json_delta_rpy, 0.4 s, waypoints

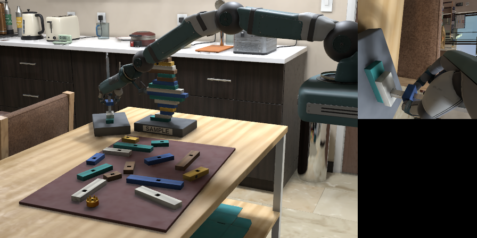R 886 -51 107, 41 -51 -76, 78 62 1, 12, tips 16 28 124, 15 65 125, 7 45 63. Base. Camera -113 1377 526, 43 -86 -27, -90 -44 -1

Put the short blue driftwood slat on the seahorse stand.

{"arm": {"position": {"x": -0.3, "y": 0.4, "z": -31.5}, "rotation": {"roll": -0.1, "pitch": -0.1, "yaw": -0.1}, "grip": 0.00, "thumb": {"thumb_x": 1.3, "thumb_y": 19.5, "thumb_z": -6.2}, "index": {"index_x": 3.0, "index_y": -19.1, "index_z": -6.3}, "middle": {"middle_x": 0.0, "middle_y": 0.0, "middle_z": -0.1}}, "base": {"forward": -0.1, "left": 0.0, "turn_left": 0.0}}
